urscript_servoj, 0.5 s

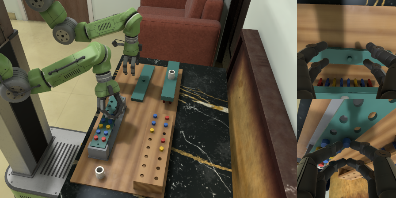R joints -34 -12 22 97 108 129 121, 424 -94 814, 27 -33 -91, 76 65 0, 11, tips 18 -13 146, 18 14 146, -18 7 143, -18 -7 143. L joints 4 -10 25 98 120 148 26, 426 223 823, 0 0 -100, 0 100 0, 71, tips 18 43 146, 18 -43 146, -18 -43 146, -18 43 146. Torso joints 724. Base. Camera 668 -792 1597, -11 72 -69, 98 18 4
servoj([-0.5935, -0.2128, 0.3844, 1.6979, 1.8826, 2.2525, 2.1062]) # right
rq_move(233) # right
set_thumb([0.018, -0.013, 0.146]) # right
set_index([0.018, 0.014, 0.146]) # right
set_middle([-0.018, 0.007, 0.143]) # right
set_ring([-0.018, -0.007, 0.143]) # right
servoj([0.0714, -0.1683, 0.4299, 1.7018, 2.0949, 2.5751, 0.4547]) # left
rq_move(112) # left
set_thumb([0.018, 0.043, 0.146]) # left
set_index([0.018, -0.043, 0.146]) # left
set_middle([-0.018, -0.043, 0.146]) # left
set_ring([-0.018, 0.043, 0.146]) # left
set_torso([0.724])
set_base([0.000, 0.000, 0.0000])

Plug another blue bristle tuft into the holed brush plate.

servoj([-0.5931, -0.2125, 0.3804, 1.6979, 1.8885, 2.2454, 2.1119]) # right
rq_move(226) # right
set_thumb([0.018, -0.016, 0.147]) # right
set_index([0.018, 0.015, 0.146]) # right
set_middle([-0.018, 0.009, 0.144]) # right
set_ring([-0.018, -0.009, 0.144]) # right
set_thumb([0.018, 0.044, 0.146]) # left
set_middle([-0.018, -0.044, 0.146]) # left
set_ring([-0.018, 0.044, 0.146]) # left
set_base([0.000, 0.000, 0.0001])
